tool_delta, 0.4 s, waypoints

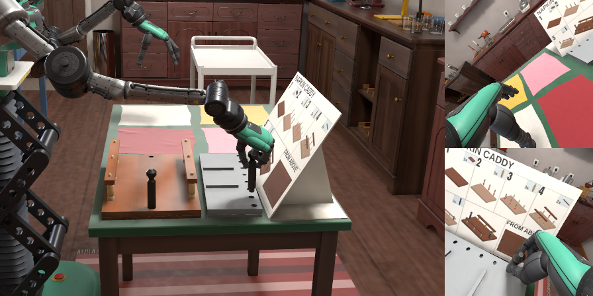R 93 534 1353, -4 96 29, 99 0 11, 8, tips 15 29 124, 16 59 125, 7 45 63, -10 43 56, -22 42 51. L -199 414 1935, 0 100 0, -99 0 -12, 96, tips 15 12 123, 21 -106 124, 4 -106 125, -13 -107 122, -28 -104 102. Base. Camera 1406, 1 34 94, 100 -3 0

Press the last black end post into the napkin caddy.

R502499497500500500492t501513497i501489496m500500500r500500500l500500500 L500500500 B500500500
